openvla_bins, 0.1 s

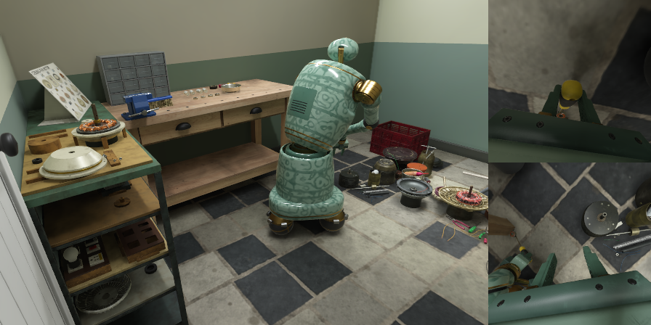R 705 -64 2255, 4 74 68, 100 -4 -1, 51. L 480 167 2344, -7 82 56, -83 26 -49, 32. Base. Camera 1237, -5 -91 -42

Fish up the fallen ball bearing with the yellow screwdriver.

128 128 128 128 128 128 118 128 128 127 128 128 128 53 128 128 128
